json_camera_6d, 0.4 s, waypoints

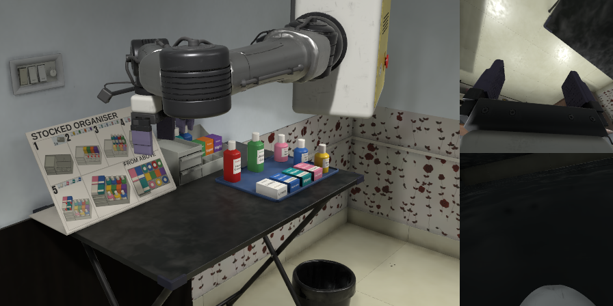R -164 -94 2043, -10 91 41, 65 -25 72, 31. L -155 -25 1168, 1 94 33, 32 -31 89, 94. Base. Camera 1467, -1 -94 -33
{"right": {"position": [-0.164, -0.094, 2.043], "rotation": [-0.756, -0.335, 0.563, 0.647, -0.252, 0.719], "gripper": 0.031}, "left": {"position": [-0.155, -0.025, 1.168], "rotation": [-0.946, -0.099, 0.308, 0.324, -0.312, 0.893], "gripper": 0.094}, "base": [0.000, 0.000, 0.000]}

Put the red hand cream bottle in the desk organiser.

{"right": {"position": [-0.150, -0.116, 2.019], "rotation": [-0.755, -0.335, 0.564, 0.648, -0.252, 0.718], "gripper": 0.041}, "left": {"position": [-0.154, -0.025, 1.168], "rotation": [-0.947, -0.101, 0.304, 0.320, -0.316, 0.893], "gripper": 0.094}, "base": [0.000, 0.000, 0.000]}
